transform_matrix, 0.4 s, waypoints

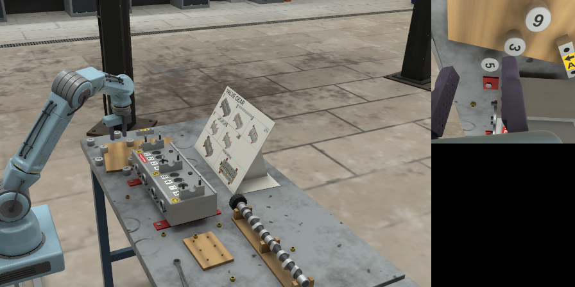R 502 247 132, -2 0 -100, 96 29 -2, 43. Base. Camera 71 -1447 922, 40 81 -43, 90 -44 1
matrix: -0.285 0.958 -0.016 0.502 0.958 0.285 0.000 0.247 0.005 -0.015 -1.000 0.132; gripper: 0.043
base: 0.000 0.000 0.000

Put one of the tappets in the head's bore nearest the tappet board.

matrix: 0.000 1.000 -0.009 0.582 1.000 0.000 -0.010 0.384 -0.010 -0.009 -1.000 0.077
